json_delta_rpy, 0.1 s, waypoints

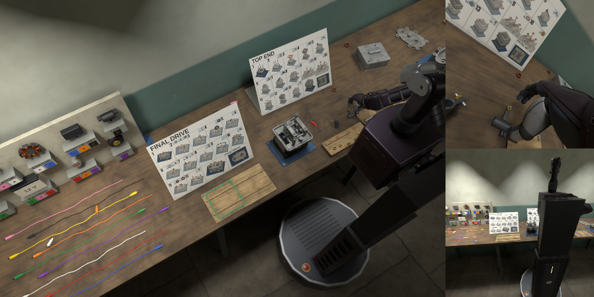R 381 -307 55, 0 0 -100, 94 -34 0, 56, tips 13 6 105, 20 74 105, 6 74 105, -8 34 55, -18 33 50. Base. Camera -154 648 1407, 44 -20 -88, -49 -87 -5

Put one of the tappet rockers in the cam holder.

{"arm": {"position": {"x": -0.1, "y": 2.0, "z": -12.3}, "rotation": {"roll": 0.1, "pitch": 0.0, "yaw": 4.2}, "grip": 0.70, "thumb": {"thumb_x": 0.1, "thumb_y": -0.4, "thumb_z": 0.0}, "index": {"index_x": 0.0, "index_y": 0.3, "index_z": 0.0}, "middle": {"middle_x": 0.0, "middle_y": 0.2, "middle_z": 0.0}, "ring": {"ring_x": 0.0, "ring_y": 0.3, "ring_z": 0.0}, "little": {"little_x": 0.2, "little_y": 0.8, "little_z": -0.7}}, "base": {"forward": -0.1, "left": -0.1, "turn_left": 0.0}}
